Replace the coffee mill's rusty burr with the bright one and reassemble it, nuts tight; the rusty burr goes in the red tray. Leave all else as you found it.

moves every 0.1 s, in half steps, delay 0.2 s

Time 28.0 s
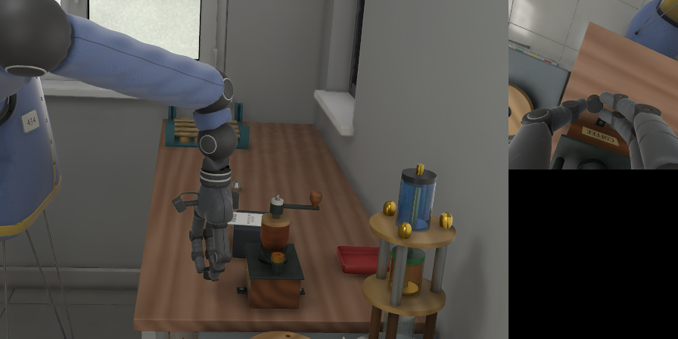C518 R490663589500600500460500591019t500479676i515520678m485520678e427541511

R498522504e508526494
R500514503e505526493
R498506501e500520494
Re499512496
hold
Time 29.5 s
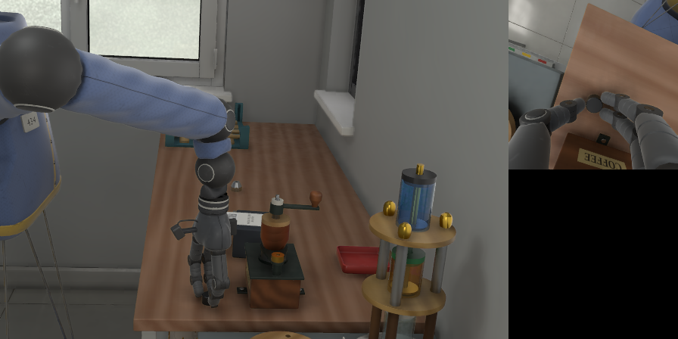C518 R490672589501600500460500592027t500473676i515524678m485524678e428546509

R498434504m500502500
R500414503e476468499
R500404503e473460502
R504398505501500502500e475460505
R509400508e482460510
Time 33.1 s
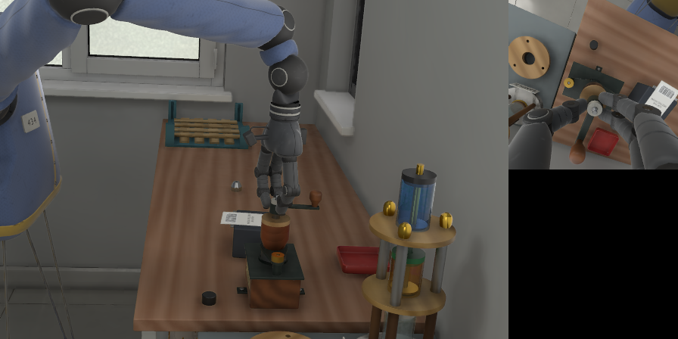C518 R521627605500600502460498591016t500480676i515518677m485519677e439518534

R498484504503500497500m500491497
R497474503505500496500
R497464503503502495500
R498452504502502496500
R498448504
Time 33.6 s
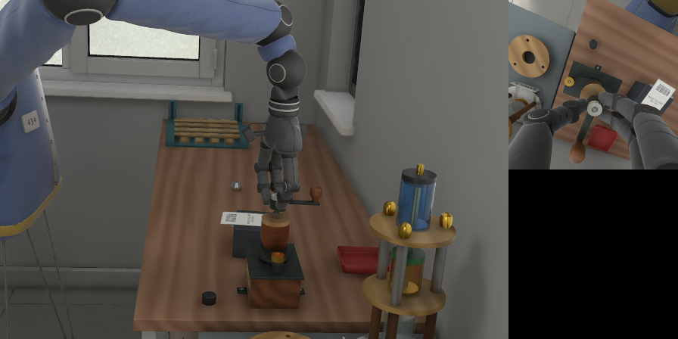C518 R521623604502600504460497592016t500480676i515518677m485519677e436518532

R497454503e487482503
R493464501500502500500e488486502
R488478495e488496492
R481494490500504500500e487506485
R473508486
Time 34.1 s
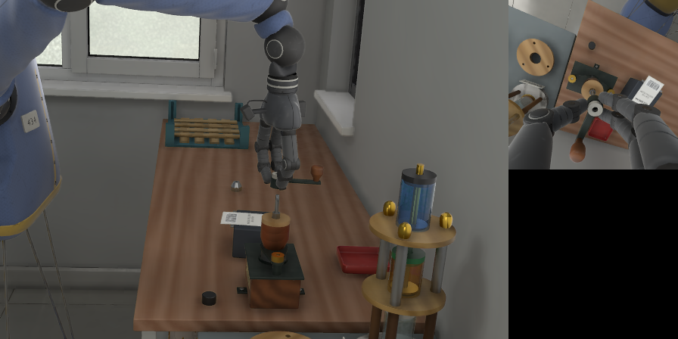C518 R520613604503600505461497592016t500480676i515518677m485519677e432514532

R467518483500504500500
R459526480500506500500
R450532475500506500500
R440540472500508500500e463534450
R431546472500510500500e459536448
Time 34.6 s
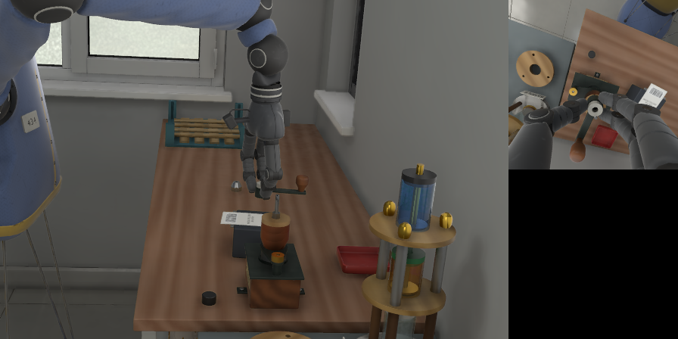C518 R510620598504600505466497594016t500480676i515518677m485519677e425519523

R422552477500510500500e459544446
R415556483501510502500e459548448
R413558493500510503500
R412556504498510501500
R418558512500510500500e477542467
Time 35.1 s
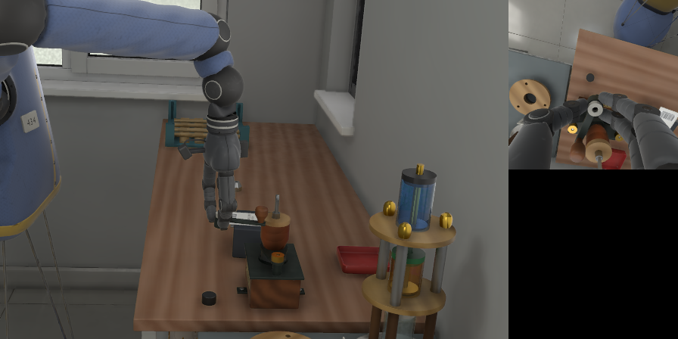C518 R489635592504600505475496597016t500480676i515518677m485519677e414530509

R425564514500510500500e484540472
R439570512500510500500e495540478
R454572510501510502500e503540485
R470570507501508502500
R480564504500506500500
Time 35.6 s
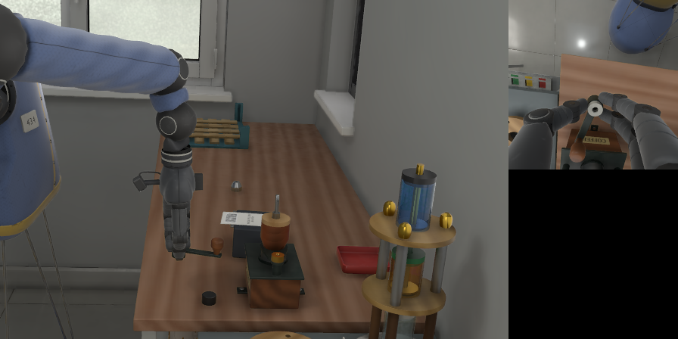C518 R470655595504600504485496599016t500480676i515518677m485519677e412540503

R490554503499506498500e514546488
R496542501499504498500e514552488
R497532503499504498500e512540492
R497524503497502497500
R497516503496500498500m500489496
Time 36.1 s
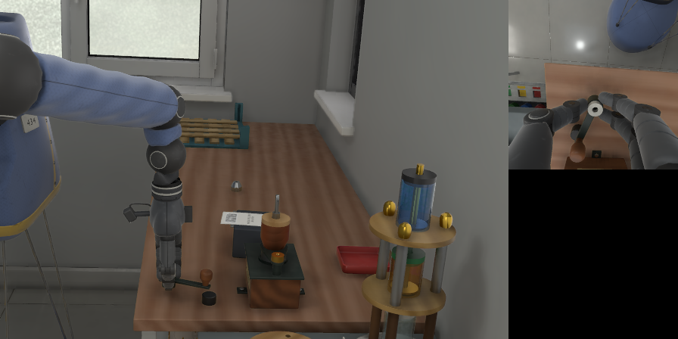C518 R468670595505600503490497599016t500480676i515518677m485519677e417550502

R498508501496500498500
R500502503
hold
R498498501
hold
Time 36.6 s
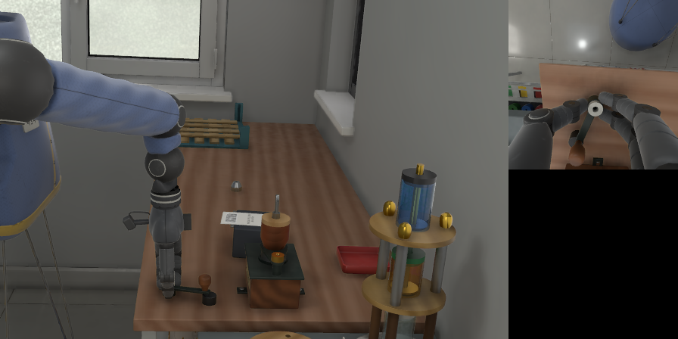C518 R468672595506600501490500600016t500480676i515518677m485519677e420550503

hold
hold
hold
hold
hold
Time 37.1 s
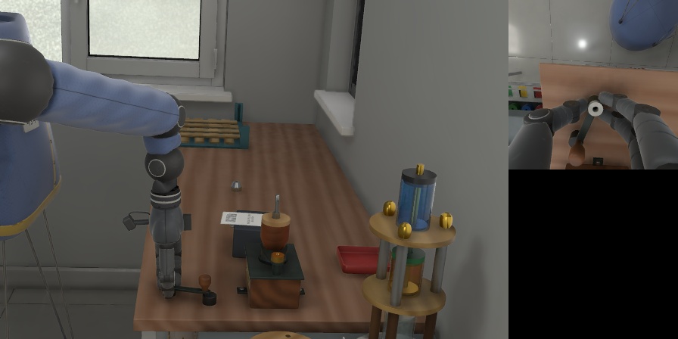C518 R468673595506600501490500600016t500480676i515518677m485519677e420551503

hold
hold
hold
hold
hold
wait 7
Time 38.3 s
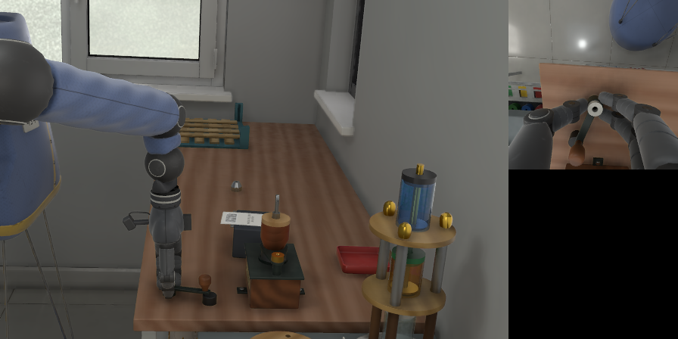C518 R468673595506600501490500600016t500480676i515518677m485519677e420551503

hold
hold
hold
hold
hold
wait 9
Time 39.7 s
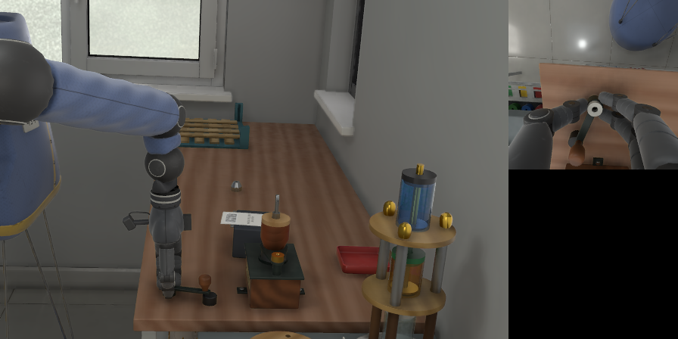C518 R468673595506600501490500600016t500480676i515518677m485519677e420551503

hold
hold
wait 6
R497496503t500508497i500495498m500493497
Rt500502500i500499500m500498500
R498496501t500499500i500501500m500501500
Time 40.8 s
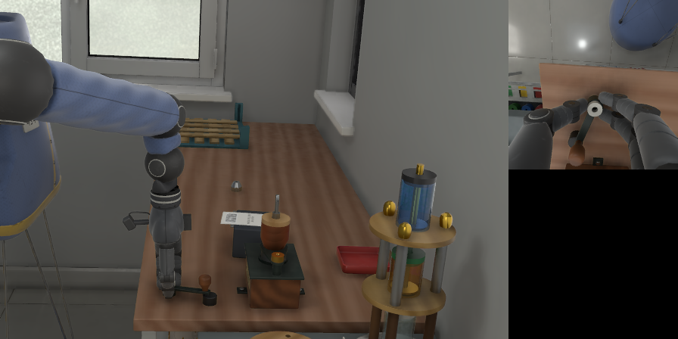C518 R468672595506600501490500600016t500480676i515518677m485519677e420550503

Rt500498500i500502500m500502500
Rt500497500i500504500m500503500
R500496503t500495500i500506500m500505500
R500488503500498500500t500492500i500508500m500508500
R498476501500496500500m500506500
